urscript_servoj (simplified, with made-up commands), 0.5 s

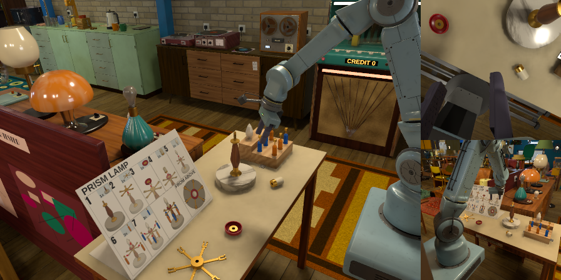R joints 32 21 33 118 -7 32 129, 532 -2 283, 29 20 -94, 62 -78 3, 52. Torso joints 525. Camera 113 850 760, 52 -71 -47, -82 -56 -6
servoj([0.5635, 0.3700, 0.5802, 2.0529, -0.1153, 0.5575, 2.2571])
rq_move(71)
set_torso([0.525])

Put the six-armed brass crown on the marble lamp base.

servoj([0.2615, 0.4964, 0.4932, 2.1144, -0.0771, 0.2308, 2.5128])
